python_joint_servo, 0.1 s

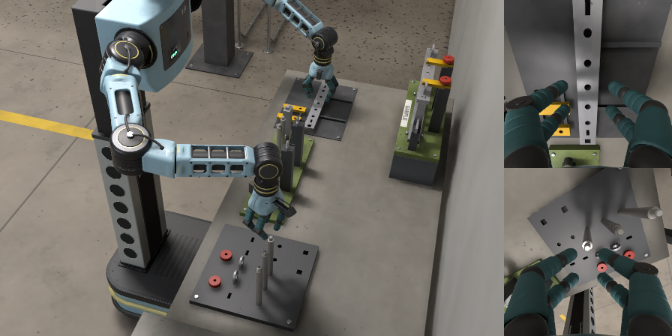R joints 65 64 -72 88 -101 85 -41, 498 -381 175, 0 0 -100, -45 -89 0, 26, tips 19 -21 131, 19 21 131, -19 21 131, -19 -21 131. L joints 55 62 -80 83 -104 67 22, 466 385 51, 0 0 -100, 100 -1 0, 50, tips 18 33 131, 19 -33 131, -19 -33 131, -19 33 131. Torso joints 808. Base. Camera 779 -1359 1319, -23 70 -68, 95 31 0
right.servo_j([1.137, 1.114, -1.255, 1.528, -1.758, 1.485, -0.710])
right.gripper.move(0.026)
right.move_thumb(0.019, -0.021, 0.131)
right.move_index(0.019, 0.021, 0.131)
right.move_middle(-0.019, 0.021, 0.131)
right.move_ring(-0.019, -0.021, 0.131)
left.servo_j([0.962, 1.089, -1.404, 1.454, -1.813, 1.166, 0.383])
left.gripper.move(0.050)
left.move_thumb(0.018, 0.033, 0.131)
left.move_index(0.019, -0.033, 0.131)
left.move_middle(-0.019, -0.033, 0.131)
left.move_ring(-0.019, 0.033, 0.131)
torso.move(0.808)
base.move(0.000, 0.000, 0.000)

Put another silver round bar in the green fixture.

right.servo_j([1.108, 1.095, -1.267, 1.501, -1.766, 1.446, -0.717])
right.gripper.move(0.025)
right.move_thumb(0.019, -0.020, 0.131)
right.move_index(0.019, 0.020, 0.131)
left.move_ring(-0.019, 0.034, 0.131)
